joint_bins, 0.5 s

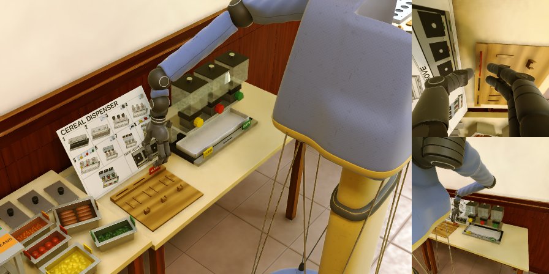R joints 70 7 -109 77 -55 -12 -18, 700 169 86, 1 18 -98, -100 7 1, 25, tips 0 -24 176, 15 23 178, -15 23 178. Torso joints 945. Base. Camera -559 1402 1522, 50 -62 -60, -78 -63 1

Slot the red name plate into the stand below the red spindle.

121 125 125 117 134 128 120 12 128 133 128 128 122 128 128 123 128 128 128 128 128
